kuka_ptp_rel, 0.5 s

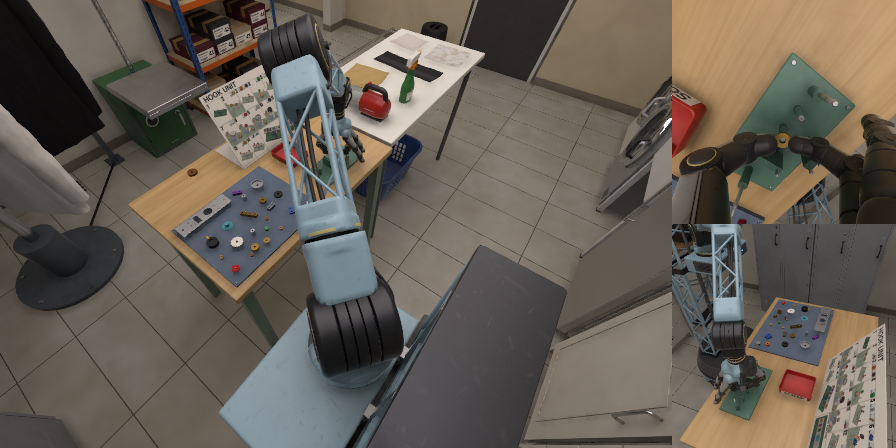R joints 38 58 -23 77 26 49 80, 563 -625 42, 0 0 -100, -84 -54 0, 12, tips 0 -20 158, 30 106 171, 0 15 160, -30 106 171. Torso joints 578. Base. Camera -16 144 863, 36 -47 -81, -80 -60 0

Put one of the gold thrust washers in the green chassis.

PTP_REL {A1 0.18, A2 0.95, A3 0.28, A4 -0.20, A5 0.28, A6 -0.78, A7 -0.15}
GRIP(0.0)
